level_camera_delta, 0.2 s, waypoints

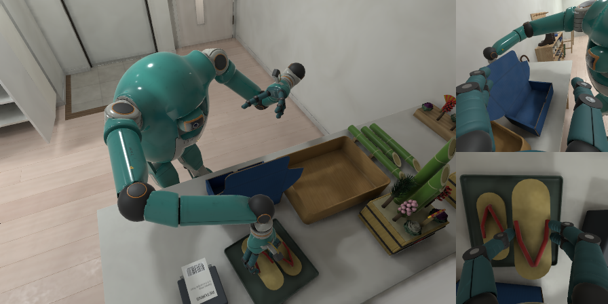R 112 810 255, 11 97 -24, -83 -4 -56, 55, tips 0 -37 145, 12 34 146, -12 37 147. L 123 589 704, -62 14 -77, -70 33 63, 126, tips 0 75 145, 12 -74 147, -12 -74 147. Base. Camera 897, 1 76 65, 100 -1 0

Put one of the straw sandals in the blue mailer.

R513406520500474500486t500528492i500479495m500475495 L500500500501500500500 B500500499
